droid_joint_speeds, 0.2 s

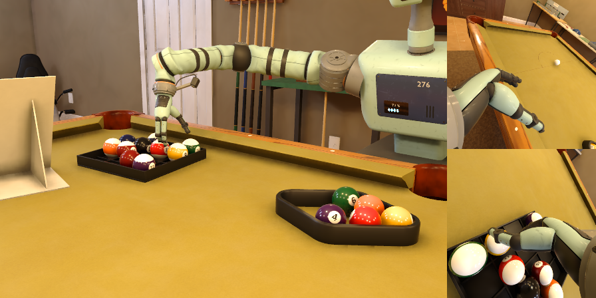R joints 76 92 -58 72 132 -80 -5, 578 -499 79, -22 -10 -97, 87 44 -24, 30, tips 66 21 90, 18 73 105, 4 55 105. L joints -38 43 112 141 135 -104 139, 244 471 273, 80 -38 -47, -22 -91 35, 81, tips 13 10 103, 18 -89 104, 3 -89 105. Torso joints 111. Base. Camera 1389 412 379, -73 -63 -27, -66 75 0

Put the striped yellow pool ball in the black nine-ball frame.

[-0.29, -0.06, -0.01, 0.05, -0.13, 0.38, -0.18, 0.62, 0.000, 0.000, 0.000, 0.000, 0.000, 0.000, 0.000, 0.000, 0.000, 0.00, 0.00, 0.00, 0.00, 0.00, 0.00, 0.00, 0.00, 0.000, 0.000, 0.000, 0.000, 0.000, 0.000, 0.000, 0.000, 0.000, 0.000, 0.000, 0.000, 0.00]
